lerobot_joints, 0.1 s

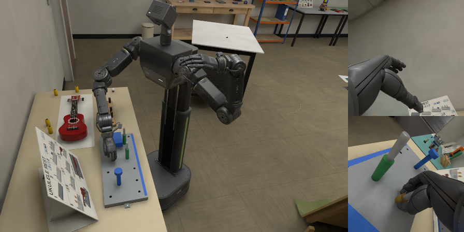R joints 66 3 -99 62 75 -34 -5, 523 126 868, 0 -2 -100, 39 92 -2, 17, tips 13 23 104, 20 52 106, 5 52 106, -8 36 47, -18 35 43. L joints -1 63 74 120 115 -74 19, 312 383 1432, 56 -64 -53, -67 4 -75, 81, tips 13 10 103, 18 -89 104, 3 -90 105, -11 -90 102, -24 -88 86. Torso joints 822. Base. Camera 1039 948 1844, -62 -52 -58, -69 72 9
{"right_j1.pos": 66.1, "right_j2.pos": 3.2, "right_j3.pos": -98.9, "right_j4.pos": 62.2, "right_j5.pos": 75.2, "right_j6.pos": -34.3, "right_j7.pos": -5.1, "right_grip.pos": 21, "right_thumb_x.pos": 12.8, "right_thumb_y.pos": 22.7, "right_thumb_z.pos": 104.4, "right_index_x.pos": 19.6, "right_index_y.pos": 52.1, "right_index_z.pos": 105.7, "right_middle_x.pos": 4.6, "right_middle_y.pos": 51.9, "right_middle_z.pos": 105.6, "right_ring_x.pos": -8.3, "right_ring_y.pos": 35.7, "right_ring_z.pos": 47.1, "right_little_x.pos": -18.5, "right_little_y.pos": 35.2, "right_little_z.pos": 42.8, "left_j1.pos": -0.6, "left_j2.pos": 63.1, "left_j3.pos": 74.1, "left_j4.pos": 120.0, "left_j5.pos": 115.1, "left_j6.pos": -74.4, "left_j7.pos": 19.2, "left_grip.pos": 100, "left_thumb_x.pos": 12.6, "left_thumb_y.pos": 10.4, "left_thumb_z.pos": 103.3, "left_index_x.pos": 17.7, "left_index_y.pos": -89.0, "left_index_z.pos": 104.3, "left_middle_x.pos": 3.4, "left_middle_y.pos": -89.5, "left_middle_z.pos": 105.2, "left_ring_x.pos": -10.5, "left_ring_y.pos": -90.1, "left_ring_z.pos": 102.1, "left_little_x.pos": -23.7, "left_little_y.pos": -87.9, "left_little_z.pos": 85.7, "t1.pos": 821.6, "forward.pos": 0.0, "left.pos": 0.0, "turn_left.pos": 0.0}

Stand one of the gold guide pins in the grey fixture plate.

{"right_j1.pos": 67.0, "right_j2.pos": 3.8, "right_j3.pos": -98.8, "right_j4.pos": 63.7, "right_j5.pos": 74.8, "right_j6.pos": -34.9, "right_j7.pos": -3.9, "right_grip.pos": 28, "right_thumb_x.pos": 12.8, "right_thumb_y.pos": 17.8, "right_thumb_z.pos": 104.4, "right_index_x.pos": 19.6, "right_index_y.pos": 58.1, "right_index_z.pos": 105.7, "right_middle_x.pos": 4.7, "right_middle_y.pos": 58.5, "right_middle_z.pos": 105.7, "right_ring_x.pos": -8.3, "right_ring_y.pos": 35.8, "right_ring_z.pos": 48.0, "right_little_x.pos": -18.3, "right_little_y.pos": 34.7, "right_little_z.pos": 43.8, "left_j1.pos": -0.6, "left_j2.pos": 63.1, "left_j3.pos": 74.2, "left_j4.pos": 120.1, "left_j5.pos": 115.1, "left_j6.pos": -74.4, "left_j7.pos": 19.2, "left_grip.pos": 100, "left_thumb_x.pos": 12.6, "left_thumb_y.pos": 10.3, "left_thumb_z.pos": 103.3, "left_index_x.pos": 17.8, "left_index_y.pos": -89.0, "left_index_z.pos": 104.3, "left_middle_x.pos": 3.4, "left_middle_y.pos": -89.5, "left_middle_z.pos": 105.2, "left_ring_x.pos": -10.6, "left_ring_y.pos": -90.1, "left_ring_z.pos": 102.1, "left_little_x.pos": -23.7, "left_little_y.pos": -87.9, "left_little_z.pos": 85.7, "t1.pos": 821.7, "forward.pos": 0.2, "left.pos": 0.1, "turn_left.pos": 0.0}
